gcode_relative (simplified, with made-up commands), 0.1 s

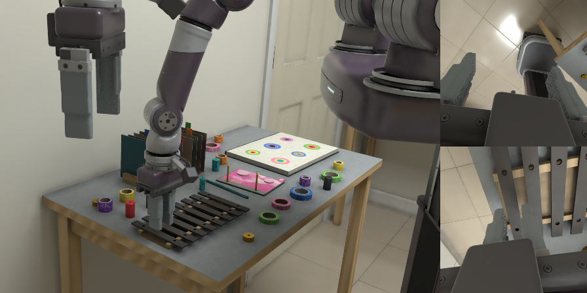R 448 -2 47, -1 -1 -100, -54 -84 1, 22. L 466 340 361, 0 0 -100, 0 -100 0, 94. Base. Camera 284 873 515, 6 -95 -32, -99 -8 6

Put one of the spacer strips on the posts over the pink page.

T1 G91 G1 X0.6 Y-0.2 Z-1.3
